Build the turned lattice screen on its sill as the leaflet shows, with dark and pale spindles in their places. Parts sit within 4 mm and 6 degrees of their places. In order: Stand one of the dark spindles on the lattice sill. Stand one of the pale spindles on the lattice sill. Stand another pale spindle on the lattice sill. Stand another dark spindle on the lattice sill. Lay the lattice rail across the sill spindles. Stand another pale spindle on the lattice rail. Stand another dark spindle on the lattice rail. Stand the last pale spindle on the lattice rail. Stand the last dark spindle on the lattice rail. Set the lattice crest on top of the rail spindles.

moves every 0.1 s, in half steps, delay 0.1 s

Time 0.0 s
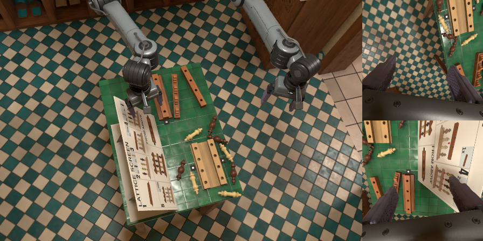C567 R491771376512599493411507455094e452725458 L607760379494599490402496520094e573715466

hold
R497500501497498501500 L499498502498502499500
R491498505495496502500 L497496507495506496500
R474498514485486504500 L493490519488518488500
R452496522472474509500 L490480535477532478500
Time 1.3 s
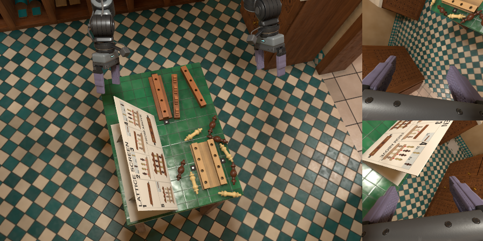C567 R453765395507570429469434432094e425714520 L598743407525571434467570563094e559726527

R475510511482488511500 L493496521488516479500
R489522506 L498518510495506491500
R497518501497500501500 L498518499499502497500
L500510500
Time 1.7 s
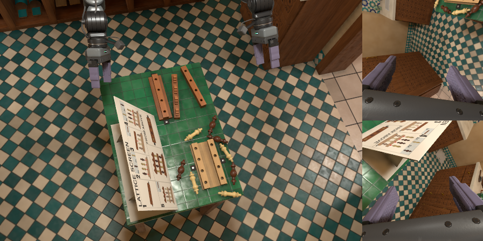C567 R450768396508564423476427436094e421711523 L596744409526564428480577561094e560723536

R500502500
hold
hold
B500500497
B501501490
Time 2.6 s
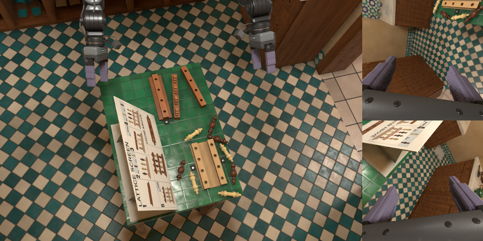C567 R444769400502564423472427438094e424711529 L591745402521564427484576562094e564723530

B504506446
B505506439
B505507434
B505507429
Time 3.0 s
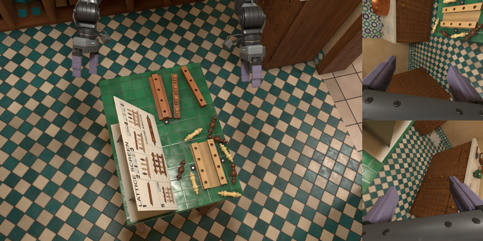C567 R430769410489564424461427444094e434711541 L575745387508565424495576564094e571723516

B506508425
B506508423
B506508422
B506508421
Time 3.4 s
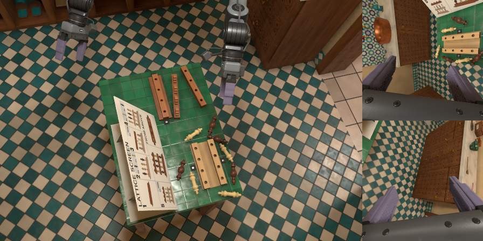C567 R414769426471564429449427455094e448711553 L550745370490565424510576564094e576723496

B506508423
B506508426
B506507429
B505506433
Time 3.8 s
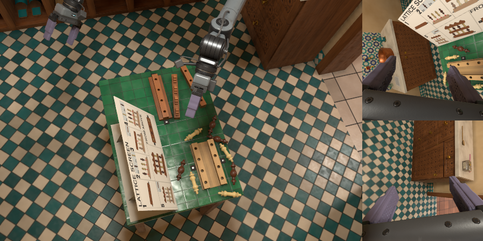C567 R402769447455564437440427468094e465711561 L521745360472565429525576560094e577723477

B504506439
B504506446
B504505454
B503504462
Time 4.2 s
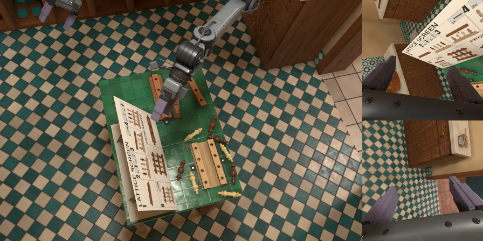C567 R397769464445564447435427479094e479711565 L498745357460565435535576554094e574723462

B502503471
B501502480
B501501489
hold
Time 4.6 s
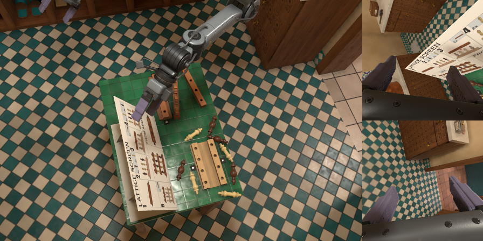C567 R395769472440564451434427485094e484711566 L487745357455565439540576551094e572723457

hold
hold
hold
hold
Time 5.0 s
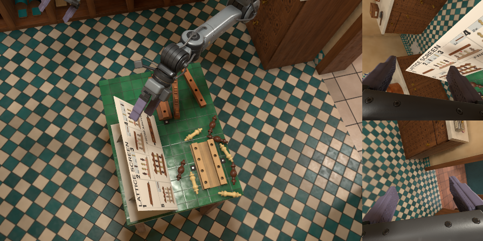C567 R395769472440564452434427485094e484711566 L487745357455565439540576551094e572723457

R500502500 L500502500
R500512500e500512500 L500512500e500512500
R500524500e500526500 L500524500e500526500
R500534500e500536500 L500534500e500538500
R500542500e500540500 L500542500e500540500
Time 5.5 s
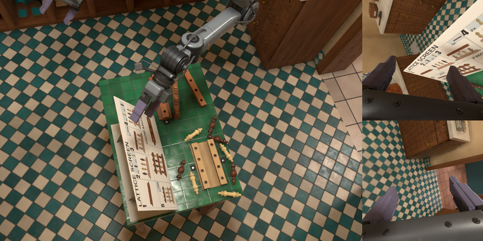C567 R395774472440564452434427485094e484716566 L487750357455565439540576551094e572728457

R500552500e499542498 L500552500e501540502
R500548500e499542498 L500548500e501540502
R500540500e500540500 L500540500e500540500
R500538500e500540500 L500538500e500540500
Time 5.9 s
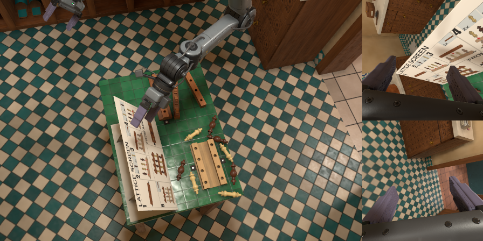C567 R395784472440564452434427485094e484726565 L487760357454565439540576551094e572737457

R500540500e500540500 L500540500e500540500
R500540500e500540500 L500540500e500540500
R500540500e500540500 L500540500e500540500
R500540500e500540500 L500540500e500540500
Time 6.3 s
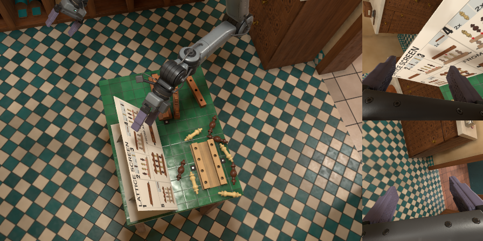C567 R395793472440564452434427485094e484735565 L487770357454565439540576551094e572746457

R500538500e500540500 L500538500e500540500
R500540500e500540500 L500540500e500540500
R500540500e500540500 L500540500e500540500
R500538500e500540500 L500538500e500540500
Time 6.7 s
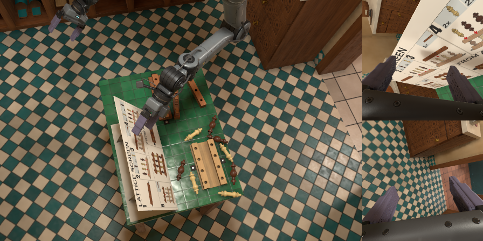C567 R395803472440564452434427485094e484744565 L487779357455565439540576551094e572755457

R500538500e500540500 L500538500e500540500
R500534500e501538502 L500534500e500540500
R500524500e502534503 L500524500e499538498
R500510500e501520502 L500510500e499522498
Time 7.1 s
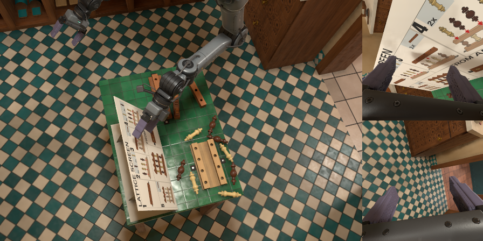C567 R395810472440564452434427485094e484752566 L487786357455565439540576551094e572764457

hold
R500502500
L500504500
hold
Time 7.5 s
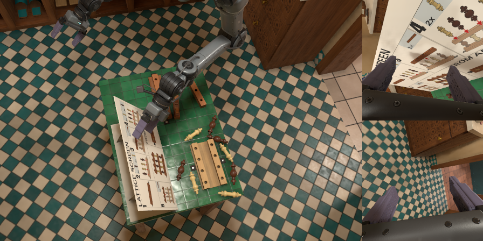C567 R395810472440564452434427485094e484753566 L487786357455565439540576551094e572765457

hold
L500490500
L500478500
L503476498496506493500
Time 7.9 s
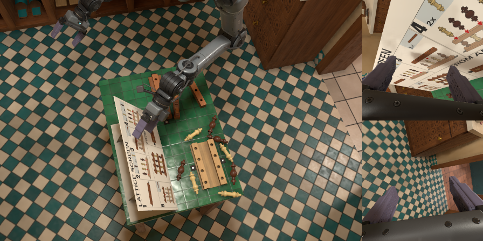C567 R395810472440564452434427485094e484753566 L487784357455565439540576551094e572765457

L507480496489514486500
L512492493481524474500
L518508491474534462500
L521518489468540456500
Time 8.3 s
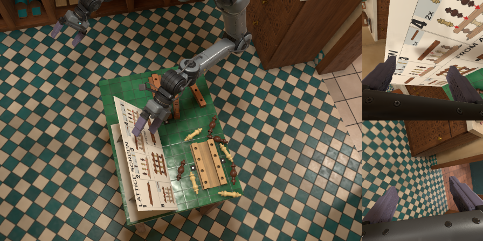C567 R395810472440564452434427485094e484753566 L490782355456565438562572531094e580763450

L523520488466544453460e571472440
L523520488467544450460e566468436
L522518486467544450460e558466438
L523520488469544451500e552462440
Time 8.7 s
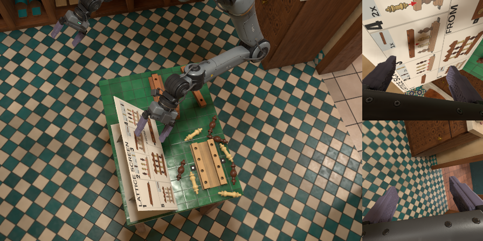C567 R395810472440564452434427485094e484753566 L495786353459564435588545489094e594757436

L524520490470544448500
L523520488470546448460
L522520486470546448471
L523520488470544448500
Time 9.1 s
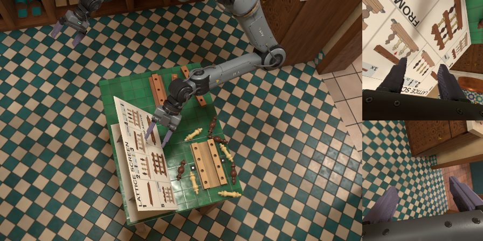C567 R395810472440564452434427485094e484753566 L500791350462565434587501451043e603747423

L523518488470544448500
L523520488472544447500
L523520488472544447500
L523518488473544449500
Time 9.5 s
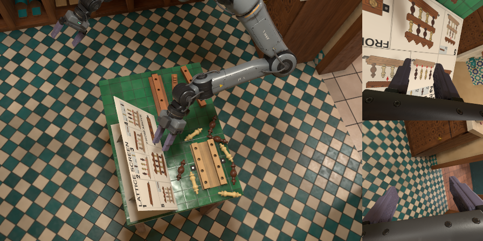C567 R395810472440564452434427485094e484753566 L505795347465564432557457430042e608739411

L523520488473544446500
L523520488473546446500
L523518488475546445500
L523518488475544445500
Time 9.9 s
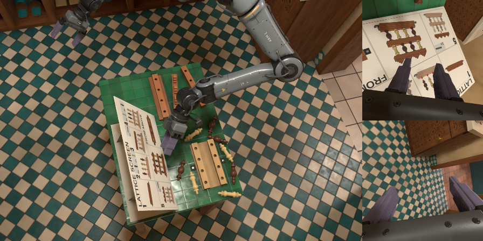C567 R395810472440564452434427485094e484753566 L511799345468564431507429430042e609731402

L523520488475544445500
L523520488475544445500
L523520488477544444500
L523520488478544445500
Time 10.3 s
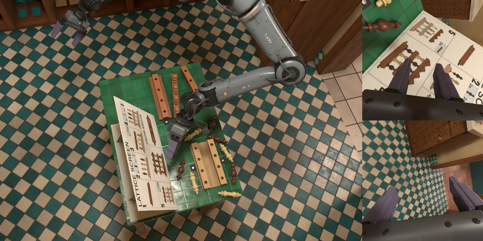C567 R395810472440564452434427485094e484753566 L516804342472564429454426451042e608726397

L521518489480544444500
L523520488479544443500
L523520488479546443500
L523520488481546443500
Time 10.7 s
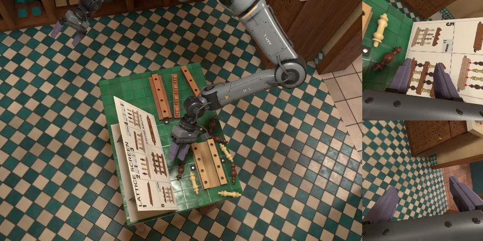C567 R395810472440564452434427485094e484753566 L521808339474564427415450486042e607723393

L523518488481544443500
L521522489482542445500
L520524490484538451500
L515536491488528462500
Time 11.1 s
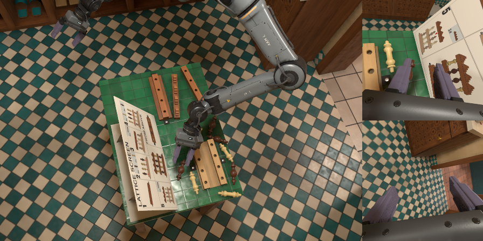C567 R395810472440564452434427485094e484753566 L526813336477564427403489520042e606722391

L507552493494516478500
L500548496496508490500
L499532498
L502516499
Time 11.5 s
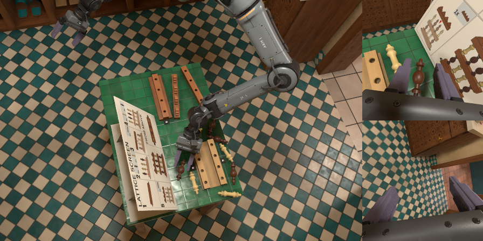C567 R395810472440564452434427485094e484753566 L527822335478564426404500528042e603729392

hold
hold
L499508498
L501520497
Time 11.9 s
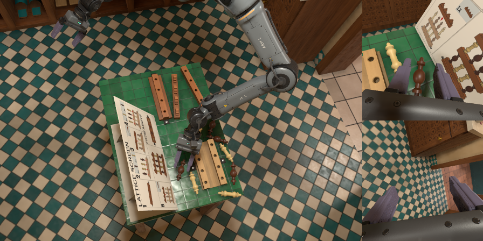C567 R395810472440564452434427485094e484753566 L527824335478564426404500528042e602730393

L501534497
L498540497
L498538497
L499532498
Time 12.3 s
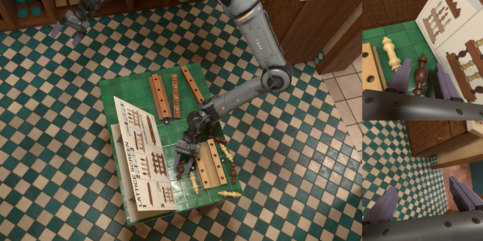C567 R395810472440564452434427485094e484753566 L527832334478564426404500528042e599735395

L502524499
L502514499
L500506500
hold
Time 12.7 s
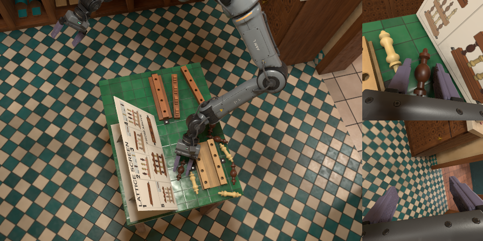C567 R395810472440564452434427485094e484753566 L527835334478564426404500528042e597738396

hold
L500500500500498500460
L500500500500498500460
L500500500500500500460
hold
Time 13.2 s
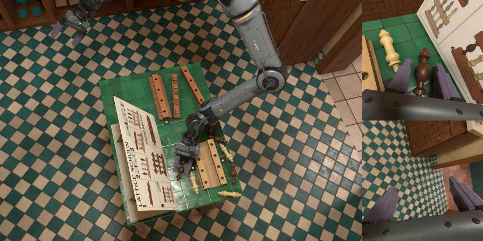C567 R395810472440564452434427485094e484753566 L527835334479564426404500527042e597738396

hold
L500500500500500500472
hold
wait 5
L500486500
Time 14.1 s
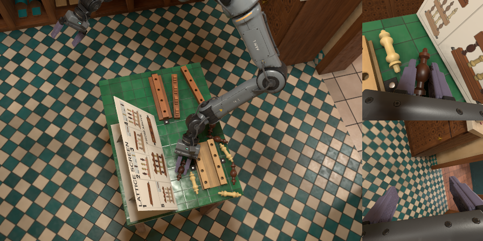C567 R395810472440564452434427485094e484753566 L527835334479564426404500528026e597738396

L498472504
L495458515503500508500
L490450530507500519500
L481460557517502534500
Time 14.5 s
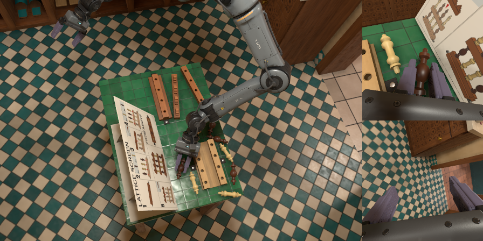C567 R395810472440564452434427485094e484753566 L526828337476564427404495527026e602731394

L469478583526502550500
L463488603538500557500
L459488612546500556500
L460486614555500551500
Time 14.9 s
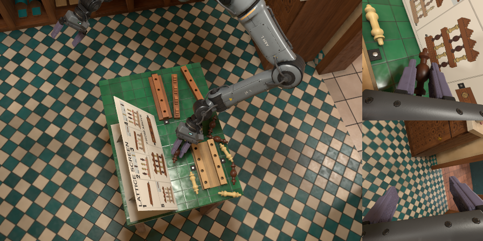C567 R395810472440564452434427485094e484753566 L519823356451566442413455521026e609724395

L464488616562500544500
L464488616566500534500
L463488619568500526500
L466488620572498517500
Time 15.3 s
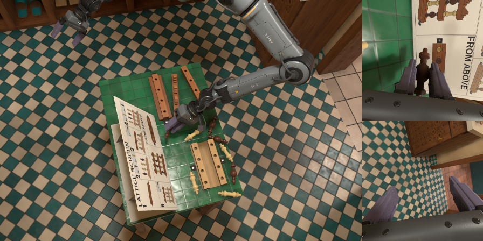C567 R395810472440564452434427485094e484753566 L511820382431568474432427491026e611718394

L469490621574498509500
L469488618573498500500
L471488617572498491500
L472488618570498480500e476528491
